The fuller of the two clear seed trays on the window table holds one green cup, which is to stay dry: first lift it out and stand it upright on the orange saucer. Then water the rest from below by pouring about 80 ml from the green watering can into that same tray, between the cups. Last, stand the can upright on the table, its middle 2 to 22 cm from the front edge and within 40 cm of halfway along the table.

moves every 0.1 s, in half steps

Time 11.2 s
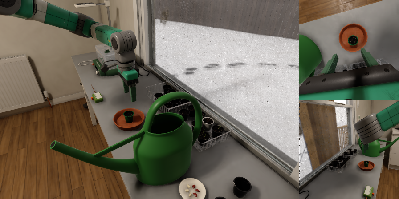C533 R479602418502600501456500590071e420543484

R540396462501500498500e563458481
R541396461502500497500e564452479
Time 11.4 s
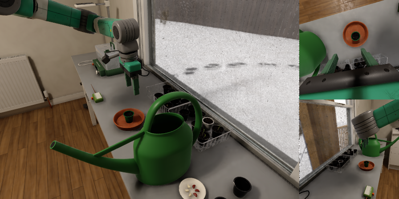C533 R483592414502600501456500590071e426539482

R542398459
R545400456501500496500
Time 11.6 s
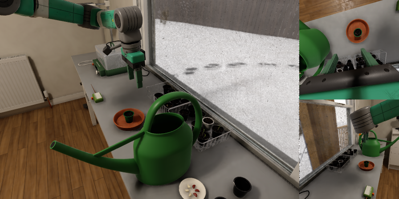C533 R487582411503600502456500590071e432534480

R550406453501500496500e570438463
R557418443501500496500e574432454
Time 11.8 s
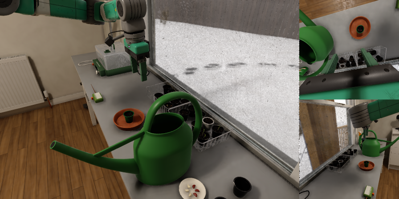C533 R491573406505600503456500590071e439529476

R569430435502500494500e577442438
R575450427502500494500e574460426
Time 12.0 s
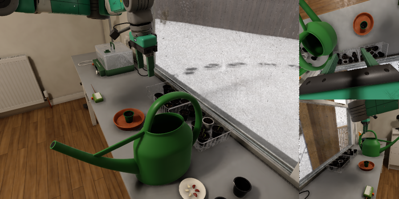C533 R498567399507600503456500590071e446523471

R580466423503500492497e569468419
R583484420503500492500e565474411
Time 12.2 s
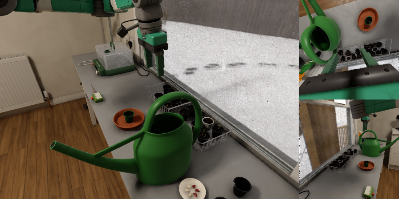C533 R506564392508600505456500590068e453519463

R585494417502500491497e558480406
R584504419502500491500e551484405
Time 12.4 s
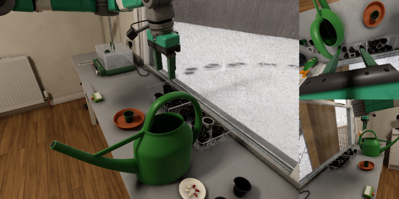C533 R514564384510599505456500590067e459517454

R582506422502500491500e544486405
R573506433503500492500e534486415
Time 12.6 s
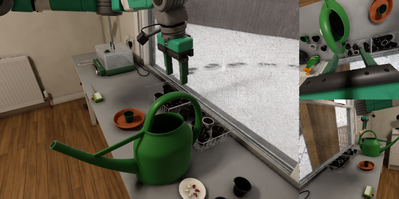C533 R522564377512599506456500590067e463516445

R562504444503500492500
R544504461
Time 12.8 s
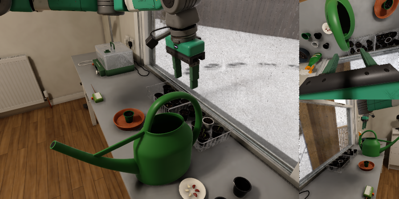C533 R528565372514599508456499590067e466514437

R529502472
R514502488500500497500
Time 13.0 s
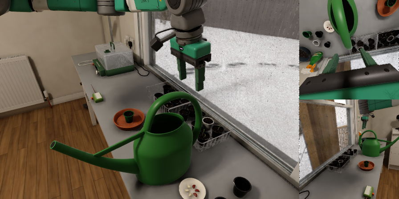C533 R530565369515599508456500590067e467514433

hold
R502502501
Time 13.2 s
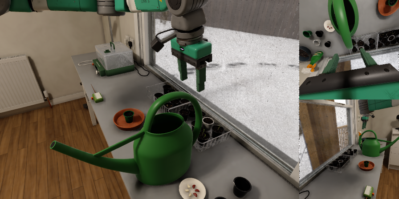C533 R530565369515599508456500590067e468514432

hold
hold
R503520502
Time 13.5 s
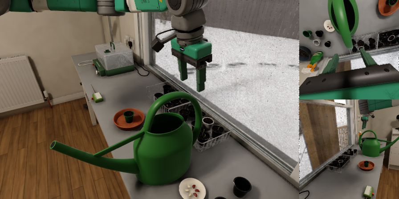C533 R530565369515599508456500590067e468514432

R506540505
R508560506
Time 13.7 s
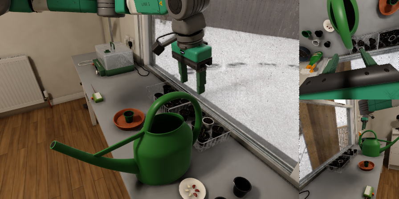C533 R531568369515599508456500590067e467516432

R509566507
R509570507e494526501
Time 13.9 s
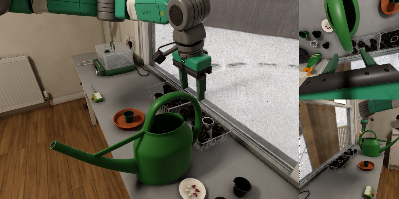C533 R532575370515599508456500590067e467520432

R509566507
R508554506
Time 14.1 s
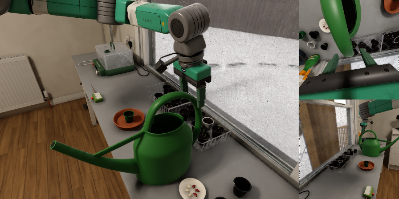C533 R533582371515599508456500590067e467522431

R505540504
hold
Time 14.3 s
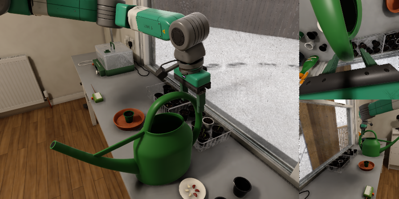C533 R533586371515599508456500590067e466524431

R500508500
hold
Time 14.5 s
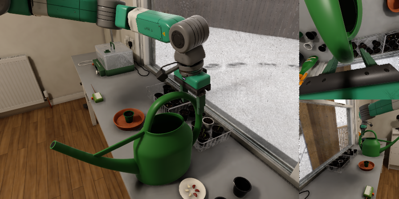C533 R533587371515599508456500590067e466524431

R500500500500500500460
R500500500500500500460
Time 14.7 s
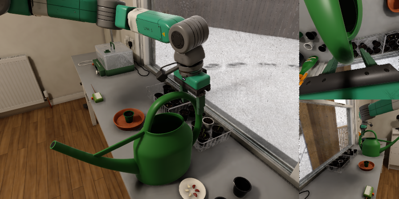C533 R533587371515599508456500590065e466524431

R500500500500500500460
R500500500500500500460
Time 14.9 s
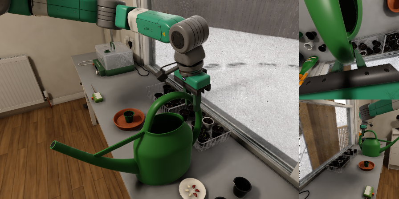C533 R533587371515599508456500590026e466525431

R500500500500500500474
hold
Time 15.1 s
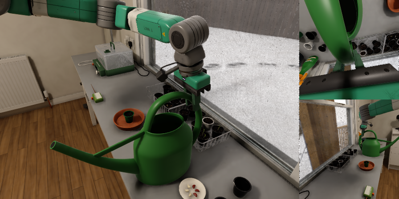C533 R533587371515599508456500590026e466525431

hold
hold
R488490496502500494500
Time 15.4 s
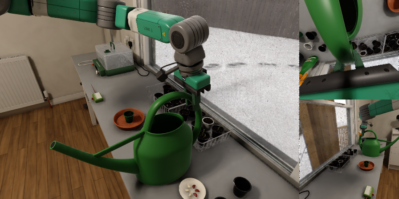C533 R533587371515599508456500590026e466525431

R477478490506500489500
R464466482509500482500
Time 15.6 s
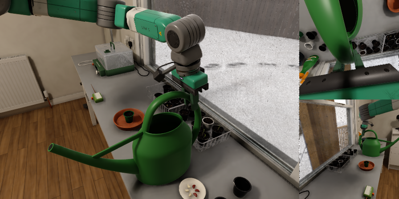C533 R531585371519598509455500589026e466524433

R454458477512500479500
R449454475510500477500e503476510
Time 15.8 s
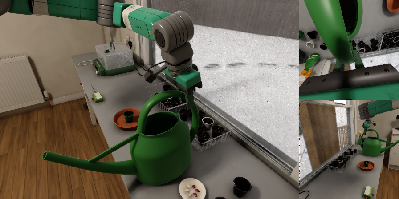C533 R527581368527595513455500589026e466523434

R444454474510500477500e503474505
R439456470512502479500e505474497
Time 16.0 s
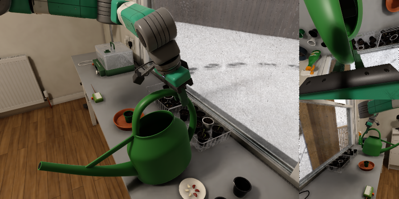C533 R522577366536592517455501589026e466520435

R438456469510502480500e508476483
R445452472509504482500
